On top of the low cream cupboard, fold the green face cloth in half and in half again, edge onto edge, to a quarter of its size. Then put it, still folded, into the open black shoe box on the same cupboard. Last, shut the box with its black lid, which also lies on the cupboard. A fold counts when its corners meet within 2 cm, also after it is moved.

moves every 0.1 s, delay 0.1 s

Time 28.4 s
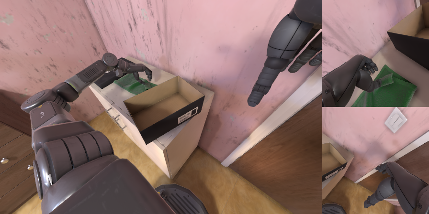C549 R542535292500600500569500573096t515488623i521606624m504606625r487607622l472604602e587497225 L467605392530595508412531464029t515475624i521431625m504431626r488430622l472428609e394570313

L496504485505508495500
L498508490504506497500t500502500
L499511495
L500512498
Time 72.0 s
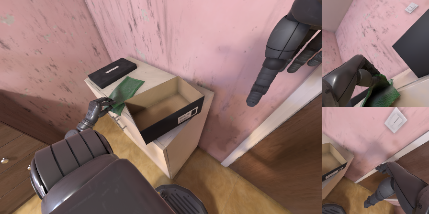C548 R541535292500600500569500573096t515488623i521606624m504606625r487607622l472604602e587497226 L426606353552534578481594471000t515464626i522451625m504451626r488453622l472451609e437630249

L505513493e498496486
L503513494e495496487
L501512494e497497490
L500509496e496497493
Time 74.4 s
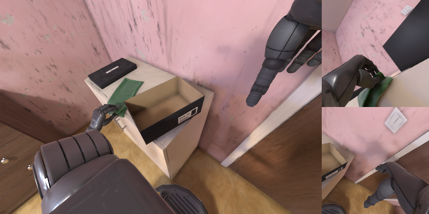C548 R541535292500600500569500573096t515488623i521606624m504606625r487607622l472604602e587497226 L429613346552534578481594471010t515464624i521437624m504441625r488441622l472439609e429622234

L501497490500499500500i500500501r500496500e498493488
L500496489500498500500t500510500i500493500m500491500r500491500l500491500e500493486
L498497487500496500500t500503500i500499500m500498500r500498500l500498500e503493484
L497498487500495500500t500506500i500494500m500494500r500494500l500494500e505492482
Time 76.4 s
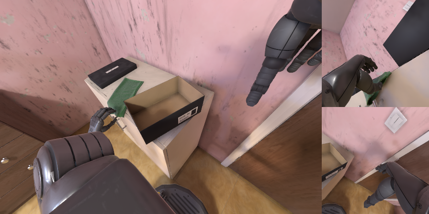C548 R541535292500600500569500573096t515488623i521606624m504606625r487607622l472604602e587497226 L425619343546534582483594471043t515482624i521424625m504424625r488423622l472421609e421614227

L504499508e496501506
L504495506t500499500i500502500m500502500r500502500l500502500e500503505
L503492504t500496500i500501500m500501500e501502503
L503490502t500498500i500501500m500502500l500501500
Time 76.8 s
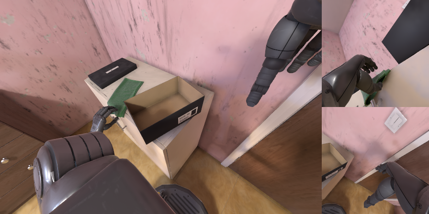C548 R541535292500600500569500573096t515488623i521606624m504606625r487607622l472604602e587497226 L426618346546534582483594471042t515482624i521425625m504425625r488424622l472422609e420615229

L503489501r500506500l500505500
L502490501t501495500i500503500m500502500r500506500l500506500e501501500
L502491501t500498500m500503500r500502500l500502500e502502501
L502493501t500497500i500501500m500501500r500502500l500503500
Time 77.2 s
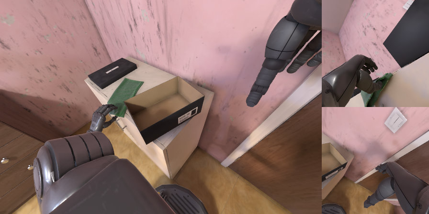C548 R541535292500600500569500573096t515488623i521606624m504606625r487607622l472604602e587497226 L426615347546534582483594470037t515478624i521427625m504427625r488430622l472428609e420615229

Lt500501500i500501500m500502500r500498500l500498500
Lt500498500i500501500r500503500l500503500
Lt500493499i500503500m500502500r500503500l500503500
Lt500501500i500501500m501500500r500499500l500499500
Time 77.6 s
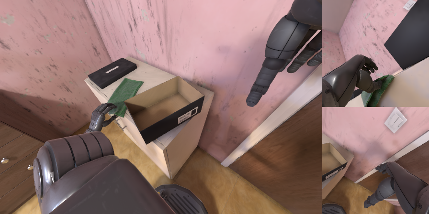C548 R541535292500600500569500573096t515488623i521606624m504606625r487607622l472604602e587497226 L427614347546534582483594470033t515477624i521428625m504429625r488430622l472428610e420615229

Lt500502500m500499500
Li500499500m500499500
hold
hold
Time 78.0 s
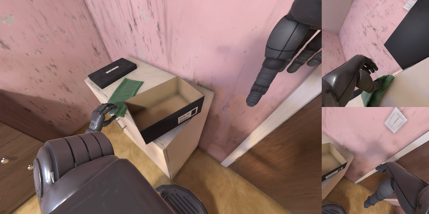C548 R541535292500600500569500573096t515488623i521606624m504606625r487607622l472604602e587497226 L427614347546534582483594470034t515477624i521429625m504428625r488429622l472427610e420615229

hold
L502499500i500499500r500501500l500501500
L503499501t500496500i500502500m500502500r500505500l500505500
L505499501t500498500i500501500r500502500l500502500
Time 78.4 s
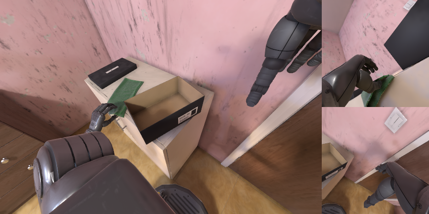C548 R541535292500600500569500573096t515488623i521606624m504606625r487607622l472604602e587497226 L427614347546534582483594470034t515477624i521429625m504428625r488429622l472427610e420615229

L505499502m500501500r500504500l500504500
L505499501t500495499i500503499m500502499r500503500l500503500
L504500501t500497500i500504500m500505500r500504500l500504500
L502502499i500509500r500505500l501506500
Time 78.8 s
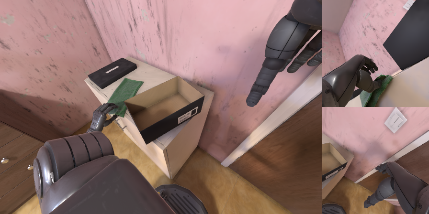C548 R541535292500600500569500573096t515488623i521606624m504606625r487607622l472604602e587497226 L428614347546534582483594470027t515473624i521431625m504431625r488434622l472432610e421616229

L500503499t500498501i500502501m500504501r500505500l501506500e496497499
L500504498t500497500i500504500m500505500r500505500l500506500
L500504498t500496500i500504500m500505500r500505500l500506500
Lt500496500m500506500r500505500l500506500
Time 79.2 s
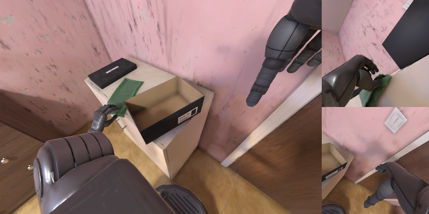C548 R541535292500600500569500573096t515488623i521606624m504606625r487607622l472604602e587497226 L428615347546534582483594471019t515470624i521437625m504437626r488440622l472439610e420615229

Lt500496500i500505500m500505500r500505500l500506500
Lt500496500i500505500m500506500r500505500l500506500
L501498500t500496500i500505500m500506500r500505500l500506500
L501495502499500500500t500496500i500505500m500506500r500505500l500506499
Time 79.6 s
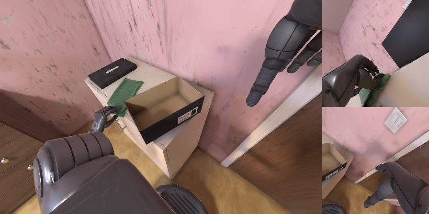C548 R541535292500600500569500573096t515488623i521606624m504606625r487607622l472604602e587497226 L428616347546534582483594470008t515466624i521443625m504444626r488446622l472446610e420615229

L501491506t500496500i500505500m500506499r500506500
L501484511498499501500t500495500i500505500m500506499r500505500
L501478516497498502500t500495500i500506499m500506500e490499509
L501473519497498502500t500493500i500507499
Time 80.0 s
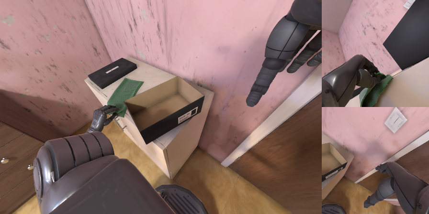C548 R541535292500600500569500573096t515488623i521606624m504606625r487607622l472604602e587497226 L428612350545536582483593468000t515464625i521447626m504450626r488452622l472451609e417614231

L501472520497498502500t500495499i500504499m500502499
L502473520t501489497i499506498m500504498
L504474521499499501500t501484495i499509497m501505497
L505475522t501482494i499510496m501506497
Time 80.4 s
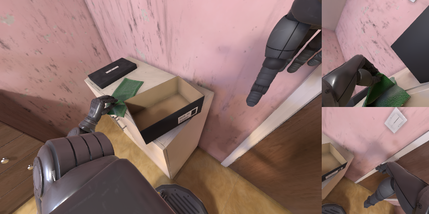C548 R541535292500600500569500573096t515488623i521606624m504606625r487607622l472604602e587497226 L428601358543540581481592465000t515464626i521449626m503451626r488453622l472451609e408611237

L506475523
L506477522e484494523
L506479521e485494523
L505483516e488494518
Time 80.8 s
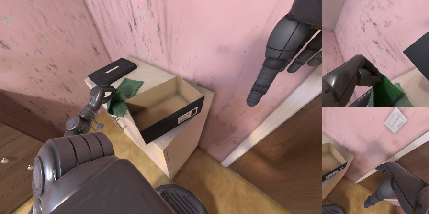C548 R542535292500600500569500573096t515488623i521606624m504606625r487607622l472604602e587497226 L430592367542540581481591464000t515463626i522449626m504451626r488453622l472451609e401608246

L504489510e491495512
L503493504e496497506
Le499500502
L501499500
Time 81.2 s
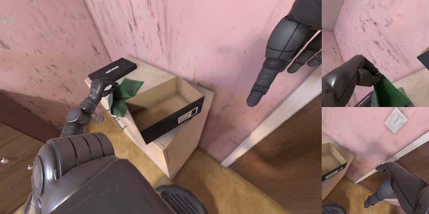C548 R542535292500600500569500573096t515488623i521606624m504606625r487607622l472604602e587497225 L431588371542540581481591464000t515463626i522449626m504451626r488453622l472451609e399607249

hold
hold
hold
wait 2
L501494501499500500500
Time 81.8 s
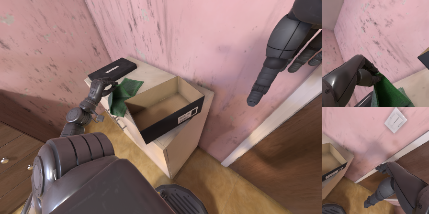C549 R541535292500600500569500573096t515488623i521606624m504606625r487607622l472604602e587497225 L431588371542540581481592464000t515463626i522449626m504451626r488453622l472451609e399607249

L500488504499499500500e492493505
L500479507499499501500e486486509
L500473509499498501500e480478511
L502472507498498501500e476470510
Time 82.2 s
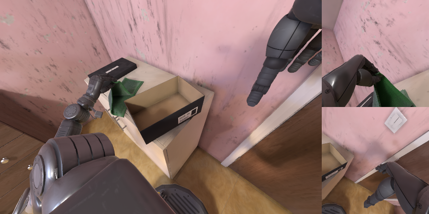C548 R541535292500600500569500573096t515488623i521606624m504606625r487607622l472604602e587497225 L431582373541542581481591463000t515463626i522449626m504451626r488453622l472451609e393601252

L504478503498498501500
L509490494
L514503485
L518512478
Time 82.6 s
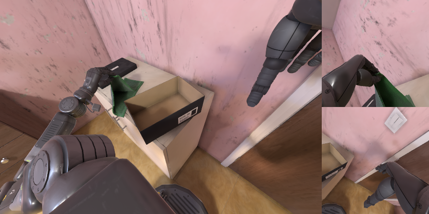C549 R542535292500600500569500573096t515488623i521606624m504606625r487607622l472604602e587497225 L433577371539544581481590460000t515463626i522449626m504451626r488453622l472451609e389594251

L519516476
L519518476
L517520476
L511521476502501500500e534526473
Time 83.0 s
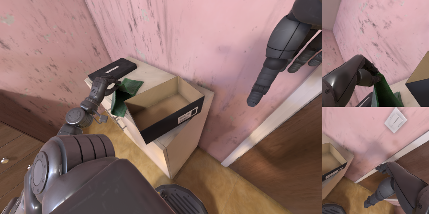C548 R542535292500600500569500573096t515488623i521606624m504606625r487607622l472604602e587497226 L440585362539543581481590461000t515463626i522449626m504451626r488453622l472451609e396601241

L504523477503502499500
L498524478504503498500
L495526478504504498500
L493525480504504498500e533514484
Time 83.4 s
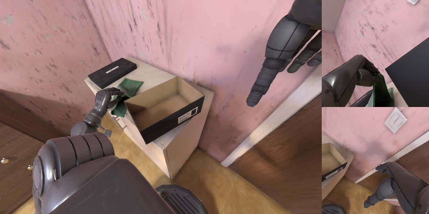C548 R541535292500600500569500573096t515488623i521606624m504606625r487607622l472604602e587497226 L440594353542538582482592466000t515463626i522449626m504451626r488453622l472451609e416614231

L492525482503504498500e517503486
L491523487502503498500e505497490
L490523491e501497493
L491521494e497496496
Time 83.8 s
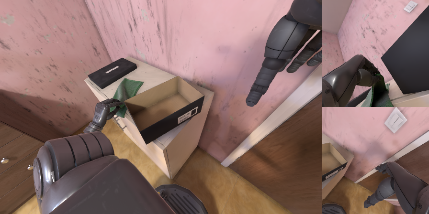C548 R541535292500600500569500573096t515488623i521606624m504606625r487607622l472604602e587497226 L436604347546534582484594470000t515463626i522449626m504451626r488453622l472451609e421614227

L490521495e495495497
L491519496e493494499
L491518497e492495500
L493514498e494497501
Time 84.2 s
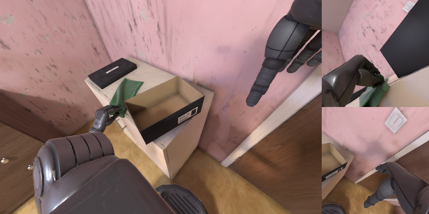C548 R541535292500600500569500573096t515488623i521606624m504606625r487607622l472604602e587497226 L432613346547534582484594470000t515463626i522449626m504451626r488453622l472451609e418612226

L496509499e498500501
L499504500e500500501
hold
hold
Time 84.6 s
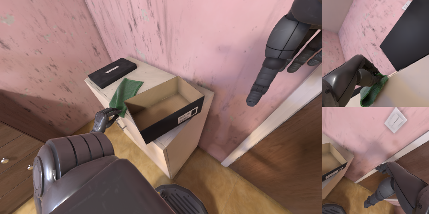C548 R541535292500600500569500573096t515488623i521606624m504606625r487607622l472604602e587497226 L431615345547534582484594470000t515463626i522449626m504451626r488453622l472451609e418612227

hold
hold
L502493502
L504486505500499501500e499501501
L506475510499498501500e499502504
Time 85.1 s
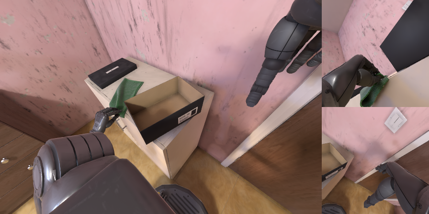C548 R541535292500600500569500573096t515488623i521606624m504606625r487607622l472604602e587497226 L431613346546535582483594470000t515463626i522449626m504451626r488453622l472451609e418612227

L508467513497498501500e496501506
L509459516497498502500
L509458517497498502500
L509458517497498502500
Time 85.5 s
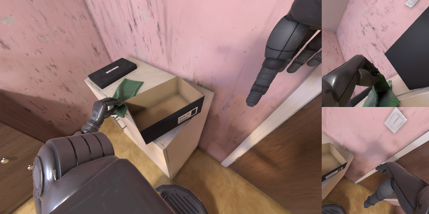C548 R541535292500600500569500573096t515488623i521606624m504606625r487607622l472604602e587497226 L434599352543539581482592466000t515463626i522449626m504451626r488453622l472451609e412610230

L509458517497497502500
L509460516498497501500e465475519
L509464514498498501500e468475520
L507475509
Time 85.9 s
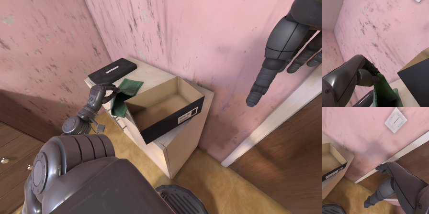C548 R542535292500600500569500573096t515488623i521606624m504606625r487607622l472604602e587497226 L437583359540543581481590461000t515463626i522449626m504451626r488453622l472451609e397600238

L503490503
L499506495502500499500e519520494
L496520489503501499500
L495529486504502498500
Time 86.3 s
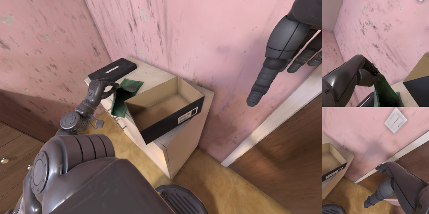C548 R542535292500600500569500573096t515488623i521606624m504606625r487607622l472604602e587497226 L437584358540541582482591463000t515463626i522449626m504451626r488453622l472451609e401604236

L494533484504503498500
L494534484503503498500e542526488
L494534483503503499500e529513488
L495531484503503499500e516504488
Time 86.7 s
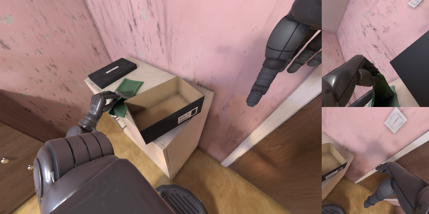C548 R541535292500600500569500573096t515488623i521606624m504606625r487607622l472604602e587497226 L434598351544536582483593468000t515463626i522449626m504451626r488453622l472451609e418615231

L496528484502502499500e508497488
L496525485e503494488
L497523486e501493488
L498521487e499493490
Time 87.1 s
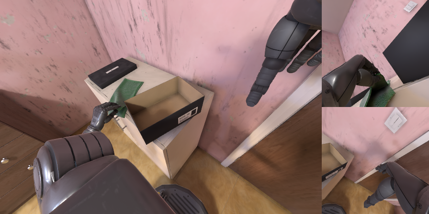C548 R541535292500600500569500573096t515488623i521606624m504606625r487607622l472604602e587497226 L432608345546534582483594470000t515463626i522449626m504451626r488453622l472451609e421614226

L499519488e498493491
L500514490e497493493
L500510493e497495496
Le497497498
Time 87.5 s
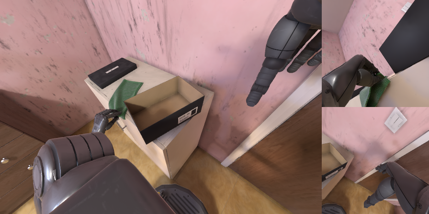C548 R541535292500600500569500573096t515488623i521606624m504606625r487607622l472604602e587497226 L432615341546534582483594470000t515463626i522449626m504451626r488453622l472451609e421612223

hold
hold
hold
hold
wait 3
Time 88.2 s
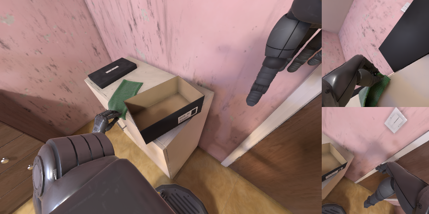C548 R541535292500600500569500573096t515488623i521606624m504606625r487607622l472604602e587497226 L432615341546534582483594470000t515463626i522449626m504451626r488453622l472451609e420611223

L502494503
L504489507499499501500e489494502
L507480513498498502500e482490504
L509474517496498502500e484493507
L510468520496497502500e488499511
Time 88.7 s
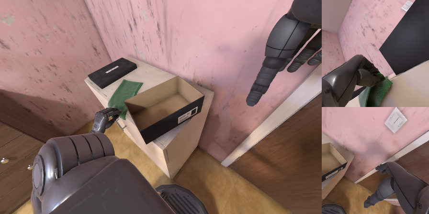C548 R541535292500600500569500573096t515488623i521606624m504606625r487607622l472604602e587497226 L433610345544537582482593468000t515463626i522449626m504451626r488453622l472451609e415609224

L511467521496497502500e487500514
L512466522497497502500e479495518
L512467521497497502500e471487520
L513470518
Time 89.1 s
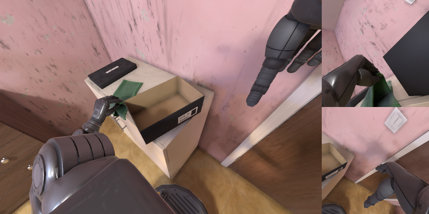C548 R541535292500600500569500573096t515488623i521606624m504606625r487607622l472604602e587497226 L437598353540542581481591462000t515463626i522449626m504451626r488453622l472451609e406606231

L514472516
L515474515e476487523
L516475514e475483525
L516474514e472477527
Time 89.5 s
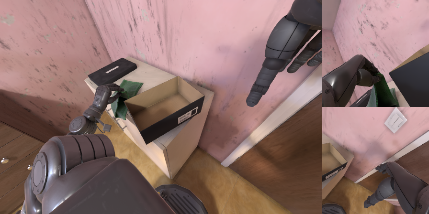C548 R541535292500600500569500573096t515488623i521606624m504606625r487607622l472604602e587497226 L442587360539544581481590461000t515463626i522449626m504451626r488453622l472451609e396600240

L516475514e472473529
L515476514e475472531
L514476512e478471529
L511482509e484477522
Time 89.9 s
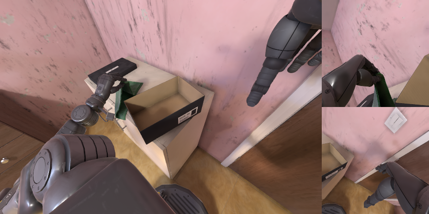C548 R541535292500600500569500573096t515488623i521606624m504606625r487607622l472604602e587497225 L448577366539544581481590461000t515463626i522449626m504451626r488453622l472451609e385588252

L508488506e491486515
L504493503e497495508
L502497501e500499504
Le500501500
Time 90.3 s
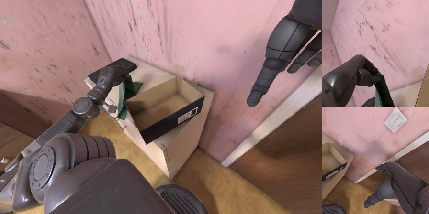C548 R542535292500600500569500573096t515488623i521606624m504606625r487607622l472604602e587497225 L451573368539544581481590461000t515463626i522449626m504451626r488453622l472451609e382584256

hold
hold
hold
hold
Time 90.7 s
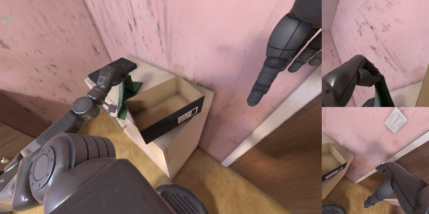C549 R541535292500600500569500573096t515488623i521606624m504606625r487607622l472604602e587497225 L450573368539543581481590461000t515463626i522449626m504451626r488453622l472451609e382583256

hold
hold
hold
hold
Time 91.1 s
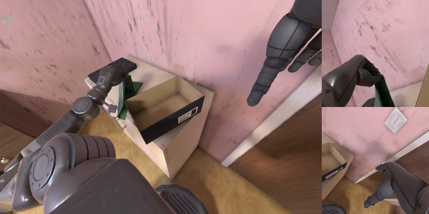C549 R541535292500600500569500573096t515488623i521606624m504606625r487607622l472604602e587497225 L450573368539543581481590461000t515463626i522449626m504451626r488453622l472451609e382584256

hold
hold
hold
hold
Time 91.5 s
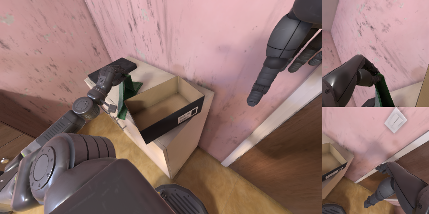C549 R541535292500600500569500573096t515488623i521606624m504606625r487607622l472604602e587497225 L450573368539543581481590461000t515463626i522449626m504451626r488453622l472451609e382584256

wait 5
L504497499500502500500
L507496497500504500500
L511493496501507499500
L513492495502508499500
L512493496502508499500
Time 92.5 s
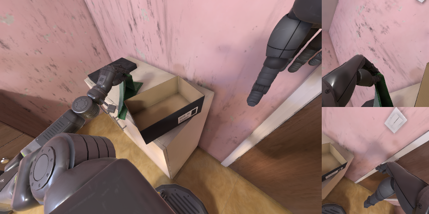C549 R541535292500600500569500573096t515488623i521606624m504606625r487607622l472604602e587497225 L453571366545542579479591463000t515463626i522449626m504451626r488453622l472451609e383585257

L509495497502506500500
L505496498501503500500
hold
hold
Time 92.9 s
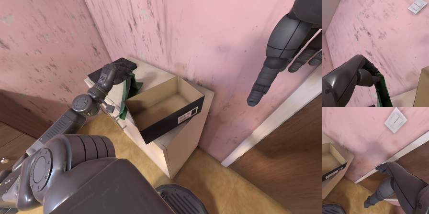C549 R541535292500600500569500573096t515488623i521606624m504606625r487607622l472604602e587497225 L456569365550541576477591466000t515463626i522449626m504451626r488453622l472451609e384587258

hold
hold
hold
hold
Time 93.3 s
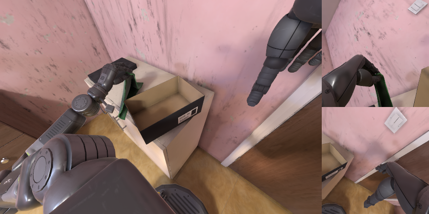C549 R541535292500600500569500573096t515488623i521606624m504606625r487607622l472604602e587497225 L456569365550541576477591466000t515463626i522449626m504451626r488453622l472451609e384587258

hold
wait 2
L497501501
L491504503
L481507506500498500500
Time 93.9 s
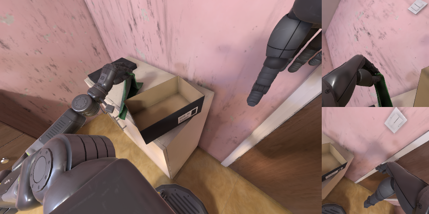C549 R541535292500600500569500573096t515488623i521606624m504606625r487607622l472604602e587497225 L455570366550541576477591466000t515463626i522449626m504451626r488453622l472451609e385589257

L473510508
L468512509500497500500
L467513509500497500500
L466514510500497500500
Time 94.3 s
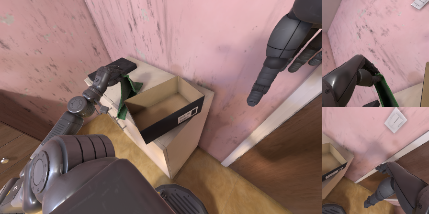C549 R541535292500600500569500573096t515488623i521606624m504606625r487607622l472604602e587497225 L444574369548541578479591465000t515463626i522449626m504451626r488453622l472451609e390597254

L465513510500497500500
L465513510500497500500e510513502
L466513510500497500500
L470513507500497500500
